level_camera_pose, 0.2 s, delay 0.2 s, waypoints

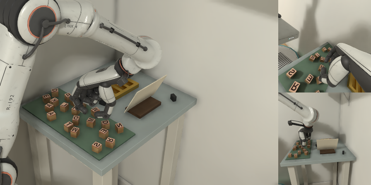R -113 724 935, -10 99 -9, -93 -6 36, 11, tips 25 44 155, 25 90 157, 9 62 105, -14 57 94, -30 55 85. Camera 769, 3 55 83, 100 -6 0
R472681484490599491407494536011t500500500i500500500m500500500r500500500l500500500

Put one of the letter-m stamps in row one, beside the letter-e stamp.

R472683484490599491407494536010r500500499
